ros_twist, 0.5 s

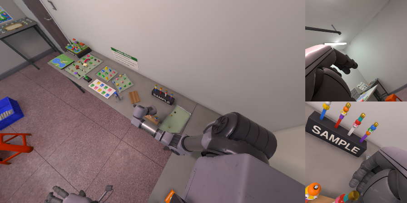R 412 -346 164, -1 1 -100, -27 -96 -1, 21, tips 15 29 125, 22 65 125, 5 65 125, -11 40 66, -27 37 59. L 444 257 384, 75 26 -61, -59 -17 -79, 96, tips 15 12 123, 26 -105 124, 5 -106 125, -16 -106 122, -40 -102 103. Base. Camera 197 -56 983, 28 -42 -87, -83 -55 0

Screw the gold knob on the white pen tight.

right_twist: {linear: {x: -0.003, y: 0.005, z: 0.000}, angular: {x: 0.00, y: -0.01, z: 1.99}}
right_gripper: {position: 0.021}
right_thumb: {thumb_x: 0.000, thumb_y: 0.000, thumb_z: 0.000}
right_index: {index_x: 0.000, index_y: 0.000, index_z: 0.000}
right_middle: {middle_x: 0.000, middle_y: 0.000, middle_z: 0.000}
right_ring: {ring_x: 0.000, ring_y: 0.000, ring_z: 0.000}
right_little: {little_x: 0.000, little_y: 0.000, little_z: 0.000}
left_twist: {linear: {x: 0.000, y: 0.000, z: 0.000}, angular: {x: 0.00, y: 0.00, z: 0.00}}
left_gripper: {position: 0.096}
left_thumb: {thumb_x: 0.000, thumb_y: 0.000, thumb_z: 0.000}
left_index: {index_x: 0.000, index_y: 0.000, index_z: 0.000}
left_middle: {middle_x: 0.000, middle_y: 0.000, middle_z: 0.000}
left_ring: {ring_x: 0.000, ring_y: 0.000, ring_z: 0.000}
left_little: {little_x: 0.000, little_y: 0.000, little_z: 0.000}
cmd_vel: {linear: {x: 0.000, y: 0.000}, angular: {z: 0.000}}
